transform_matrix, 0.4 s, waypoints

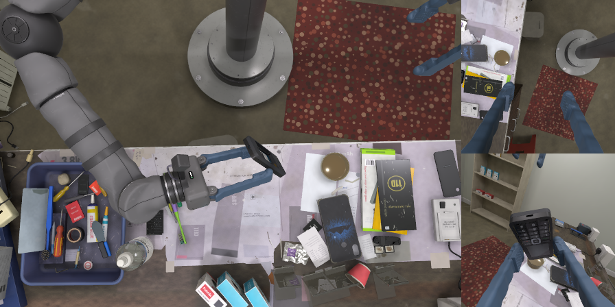R 582 -265 228, 13 98 -15, 87 -4 50, 50. L 514 57 374, -5 -17 -98, -93 37 -2, 80. Camera 610 -348 901, -10 6 -99, 41 91 1
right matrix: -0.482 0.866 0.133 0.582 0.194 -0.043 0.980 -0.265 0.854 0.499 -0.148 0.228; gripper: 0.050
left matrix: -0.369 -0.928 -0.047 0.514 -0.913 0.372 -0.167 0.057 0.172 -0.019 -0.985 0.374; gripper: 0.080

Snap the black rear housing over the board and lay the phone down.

right matrix: -0.615 0.769 0.174 0.593 0.634 0.351 0.689 -0.325 0.469 0.534 -0.703 0.184; gripper: 0.028
left matrix: -0.370 -0.927 -0.057 0.510 -0.913 0.374 -0.162 0.070 0.171 -0.008 -0.985 0.373
